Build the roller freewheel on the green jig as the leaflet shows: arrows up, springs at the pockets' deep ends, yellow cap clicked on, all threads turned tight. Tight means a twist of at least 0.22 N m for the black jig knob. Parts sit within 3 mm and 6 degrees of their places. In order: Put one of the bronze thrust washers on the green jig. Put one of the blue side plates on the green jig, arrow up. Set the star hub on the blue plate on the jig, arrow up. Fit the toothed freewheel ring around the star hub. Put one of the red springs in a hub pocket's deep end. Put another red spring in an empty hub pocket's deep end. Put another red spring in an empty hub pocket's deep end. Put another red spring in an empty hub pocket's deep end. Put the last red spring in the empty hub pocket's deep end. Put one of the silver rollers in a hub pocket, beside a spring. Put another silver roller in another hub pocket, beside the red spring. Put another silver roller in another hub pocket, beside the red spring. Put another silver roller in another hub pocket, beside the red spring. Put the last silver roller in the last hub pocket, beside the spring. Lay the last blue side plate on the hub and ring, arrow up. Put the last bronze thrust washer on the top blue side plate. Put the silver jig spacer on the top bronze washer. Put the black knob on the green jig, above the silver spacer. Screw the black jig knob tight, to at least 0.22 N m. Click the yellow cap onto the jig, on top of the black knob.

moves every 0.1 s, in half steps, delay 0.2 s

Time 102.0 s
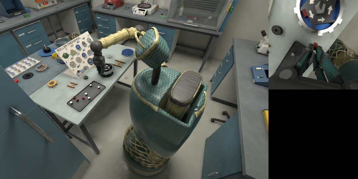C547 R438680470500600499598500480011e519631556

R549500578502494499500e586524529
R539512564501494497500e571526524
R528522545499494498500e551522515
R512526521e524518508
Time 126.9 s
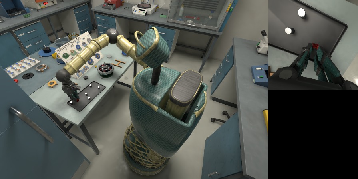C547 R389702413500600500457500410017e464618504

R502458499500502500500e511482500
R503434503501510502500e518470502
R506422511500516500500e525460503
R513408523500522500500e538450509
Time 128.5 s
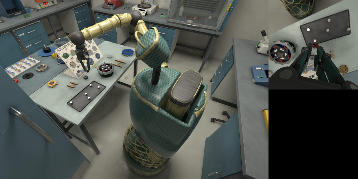C547 R415659457500600499408499462017e508594530

R556500597501532497500e587508544
R556504597499534498500e586512542
R555508595500534500500e587516538
R554512593502534499500e584518535
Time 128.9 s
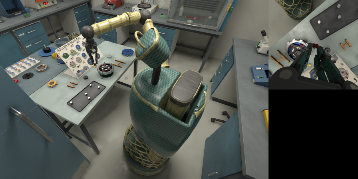C547 R427658479500600500401500485017e528595540

R554518593502536499500e581522533
R552530592502536499500e578526530
R550542588500536500500e573532528
R541554574500536500500e559534525
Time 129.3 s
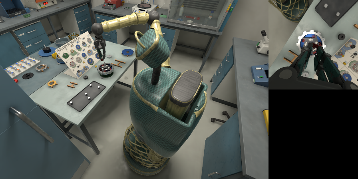C547 R439662499500600500401500512017e547599549

R533566560502534499500e543534522
R520572537501526497500e524530519
R512566519500518500500e507524512
R503552507500510500500e501516508
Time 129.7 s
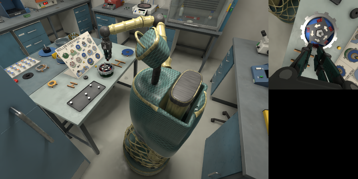C547 R447674515500600500407500537017e560607555

R501534502500504500500e498510505
R499518498e497506503
hold
hold
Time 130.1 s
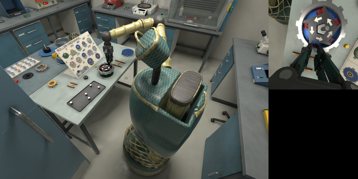C547 R448685516500600500410500543017e561610557

hold
hold
hold
R499498498
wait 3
R499508498
R497516499500502500500
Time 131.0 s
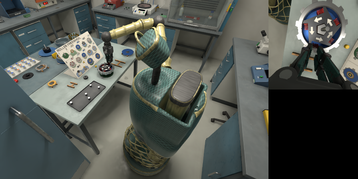C547 R448685516500600500410500543017e561611557

R499522498
R502522495
R503516492
R504508494
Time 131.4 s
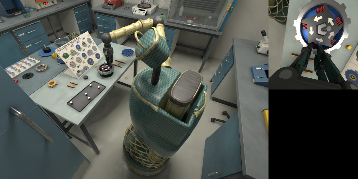C547 R448689516500600500410500544017e560611557

hold
R501500497
hold
hold
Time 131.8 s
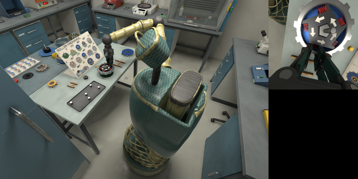C547 R449690515500600500410500544017e560612557

R499500498500500500510
R499500498500500500508
hold
hold
R500490500
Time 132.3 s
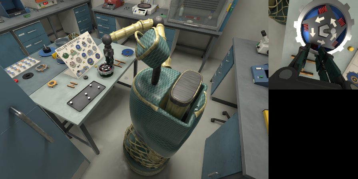C547 R449690515500600500410500544025e560611557

R500470500500498500500e506496498
R499442492500492500500e506486493
R495418481500484500500e499474487
R488412462502480499503e486464480
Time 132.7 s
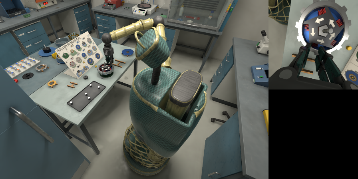C547 R449686515500600500410500543025e561611557

R479416439502474499500e469458473
R471436419500470500500e453458471
R466456404500470500500e437462470
R466476398500472500500e429468469
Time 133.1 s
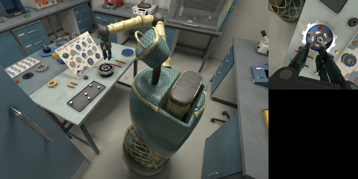C547 R445666502500600500403500524028e555601551

R465492396500472500500e426472468
R464506394500472500500e419478467
R462520395497472499500e415486468
R464536400497470499500e413496469
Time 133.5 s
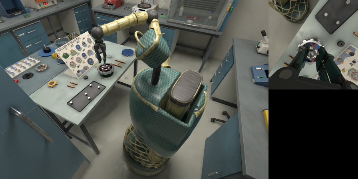C547 R437663480500600501400500503028e539595544

R468552410498470501500e417506474
R474570424499472503500e422518480
R479588439498474501500e427528487
R485592461498478501500e440534495
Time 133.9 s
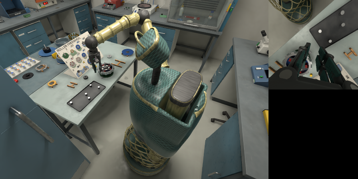C547 R431672462500600500401500483028e524594539

R492586478498484501500e456536502
R496568491500490500500e470530505
R499548496501492502500e482522504
R499528498
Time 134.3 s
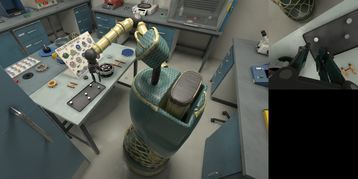C547 R428690454501600500405501469028e511600537

hold
hold
hold
R501514491
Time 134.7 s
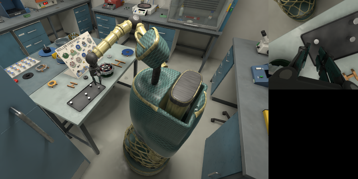C547 R428696454500600500406500466028e508603537

R502528482
R503532484
R501526491e486514503
R501516497e491514505
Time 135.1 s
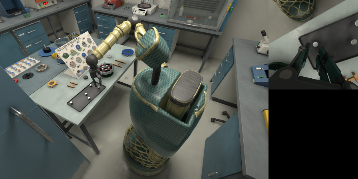C547 R428699451500600500406500466028e506604536

Re500504504
hold
R502498499500500500482
hold
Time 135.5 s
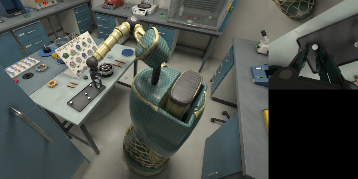C547 R428702451500600500406500466028e504605536

hold
hold
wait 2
R500478500
R499454503
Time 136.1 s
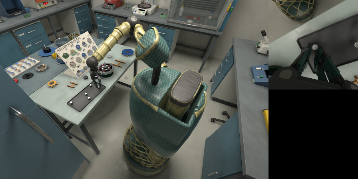C547 R429702451500600500406500466017e504605536

R498428518500496500500e533482507
R500418539499492498500e546490519
R496430570499492498500e556500530
R497454593500492500500e559512538
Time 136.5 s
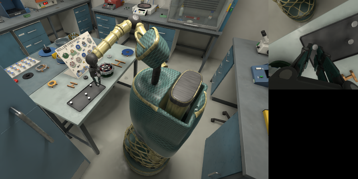C547 R428691454500600500407500464017e512602538

R495478605500492500500e559524542
R494494609502492499500e554528542
R494502607502492499500e546530536
R495502600503492501500e542528531
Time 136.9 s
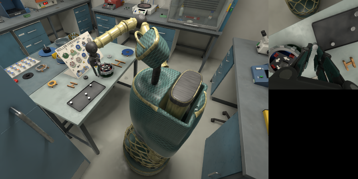C547 R428682471500600499409500459017e521605545

R496500581503494501500
R496502557502496499500
R497508531
R498514511
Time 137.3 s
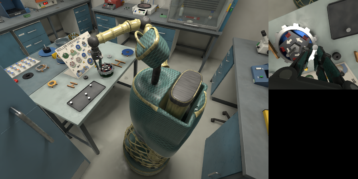C547 R427682492500600499411500454017e531611552

R499510503
hold
hold
hold
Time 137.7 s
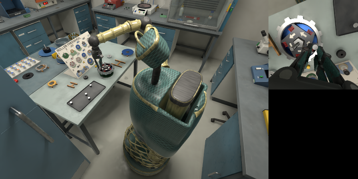C547 R426684497500600500411500454017e532612553

R501506497
R502512499
R502516499e501514508
R500516500
R500518500
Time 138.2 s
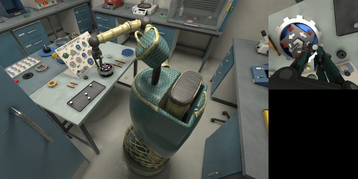C547 R426686496500600500411500454017e532612553

R499516498
hold
R500502500
hold
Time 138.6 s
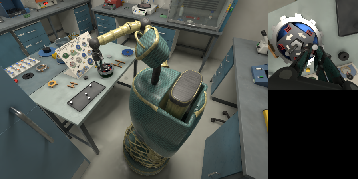C547 R426690496500600500411500454017e531614554

hold
R499500498500498500510
R499500498500498500508
hold
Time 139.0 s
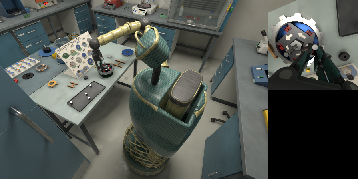C547 R426690496500600500412500453018e531614554

hold
R500494500
R499484498
R493478488500498500500
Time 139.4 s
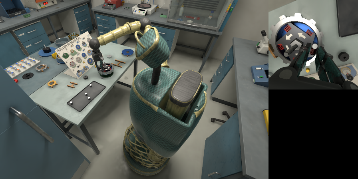C547 R426690496500600500412500453025e531614554

R484482470500492500500e477492490
R471486447500486500503e454492481
R458488424500480500500e434486467
R451490410500478500500e422484459
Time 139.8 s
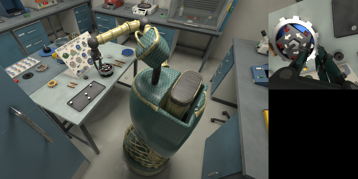C547 R424686492500600500414500449025e529613552

R448490402500478500500e417488455
R449500404500476500500e416494453
R450512408501474502500e418502454
R460528423501476502500e428512463
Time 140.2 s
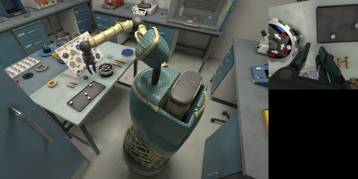C547 R413684473501600500423501436028e513610544

R471542447498482501500
R484546470498486501500
R492538486
R498524494500496500500
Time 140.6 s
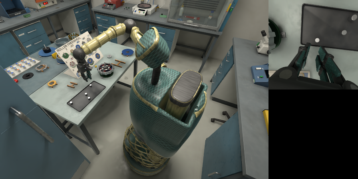C547 R406691458501600500434501424028e497611535

hold
hold
hold
hold
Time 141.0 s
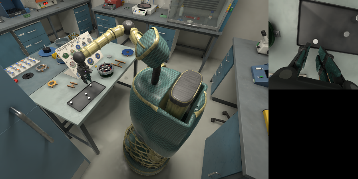C547 R405696457501600500437501422028e494613534

R507514495e500512506
R514528491e498514507
R512532491e496514506
R506526493
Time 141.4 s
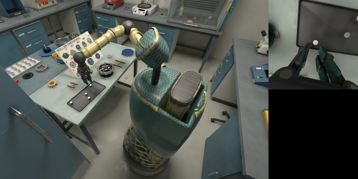C547 R406698456501600500437500422028e494614535

R503518497
hold
hold
R499498498498500501482
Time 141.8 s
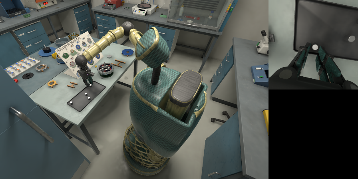C547 R407702455501600500437501423028e493616535

hold
hold
hold
hold
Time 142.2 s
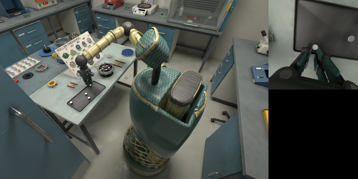C547 R407702455500600499437500423017e493617536

hold
R500482500
R501464502503498501500
R506452504503490501500e516484503
R514452510500482500500
R525452527499474498500
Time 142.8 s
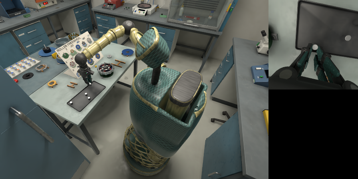C547 R408697455500600500438500422017e494614535

R538454539500468500500e551498532
R547460546500464500500e558506540
R551468551500464500500e562508541
R552474553501464497500e564510540
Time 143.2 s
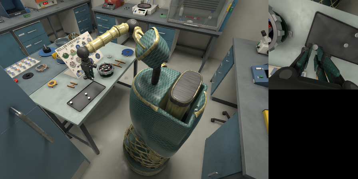C547 R414687462499600500456500410017e503613540

R555476554501464497500e566514539
R555480554502464499500e568516538
R553484555502464499500e569518536
R551490551501464497500e566520533
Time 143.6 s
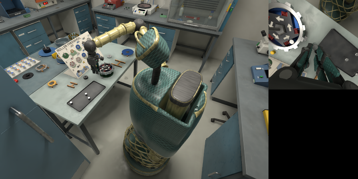C547 R426681474500600500482500402017e517615549

R547494546501466497500e558522529
R538506537500472500500
R524518525500478500500
R511524513501486497500
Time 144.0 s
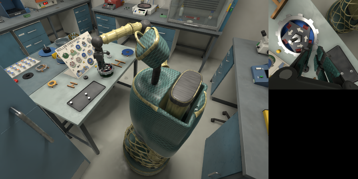C547 R436679484500600500508500400017e532620556

R503524503501494497500
R499514498500498500500
hold
hold
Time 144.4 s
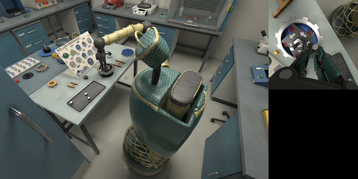C547 R439684487501600500517500401017e536623559

hold
R498506501
R498512501
R498516501e494512502
R500516500e495514504
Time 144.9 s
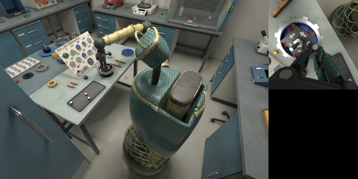C547 R439685487500600500517500401017e536624559

R500518500
R500518500
hold
hold
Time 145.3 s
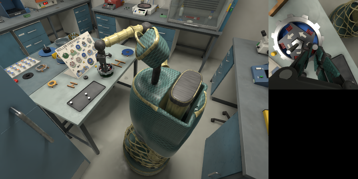C547 R439689487500600500517500401017e535626560

hold
R499500498502500499510
R499500498502500499508
R500500500500500500500
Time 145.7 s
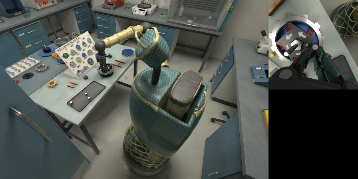C547 R439690487500600500517500401017e535626560

hold
R500494500
R499482496
R492474484500504500500
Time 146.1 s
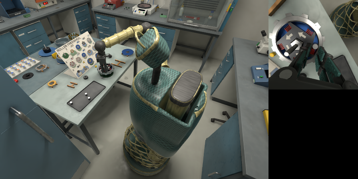C547 R439690487500600500517500401025e535626560

R478478465500508500500e466484483
R462486444500510500503e441480473
R448492425500514500500e419476462
R444494414500516500500e410474455
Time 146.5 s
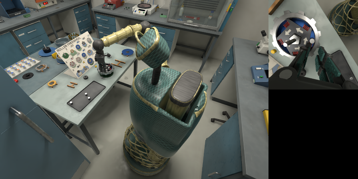C547 R435686482500600500513500401025e532623558

R443498411500516500500e408476449
R441502411500514500500e411478446
R441504413498514501500e414482443
R441504413499516503500e418486441
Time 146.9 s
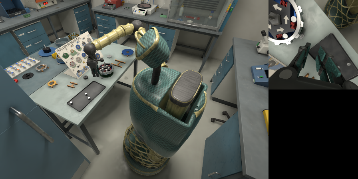C547 R423685464501600500502500400028e513618548

R441506413499516503500e420486436
R443514412500516500500e421492434
R445520416500516500500e427496436
R450526425499514503500e435502441
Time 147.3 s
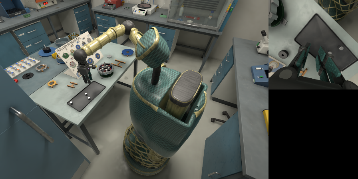C547 R410686445500600500490500400028e494614534

R461532442499512503500e448508453
R473534461498510501500e463512469
R484530480498506501500e477512483
R495518493501504502500e492508497
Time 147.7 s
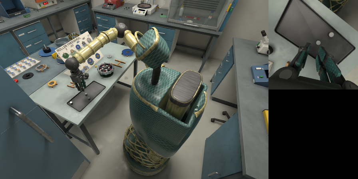C547 R401692430501600500480501402028e479614521

R502508499e499504503
Re501500502
hold
hold
